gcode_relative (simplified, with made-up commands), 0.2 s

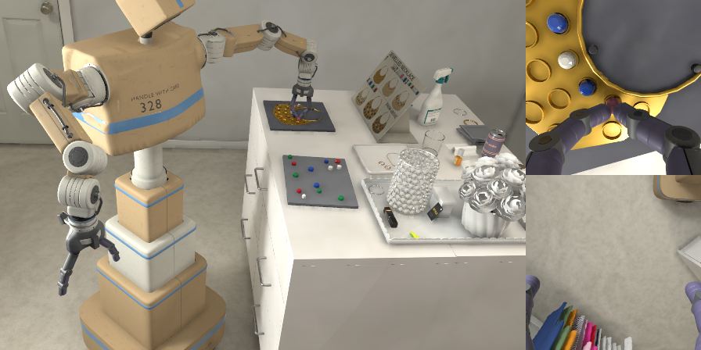R 405 -524 177, 0 0 -100, 0 100 0, 126, tips 0 -74 146, 0 74 147. L 145 744 41, 0 0 -100, 89 46 0, 1, tips 0 8 146, 0 -10 147. Base. Camera 1188 -994 1071, -47 68 -56, 78 62 9

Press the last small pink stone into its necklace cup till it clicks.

T1 G91 G1 X0.0 Y-0.5 Z-0.2
T2 G91 G1 X-0.2 Y-0.8 Z-6.0 A0.0 B0.0 C0.0 S0.0
T2 M100 (thumb) 0.0 -1.5 0.0
T2 M100 (index) 0.0 1.2 0.1
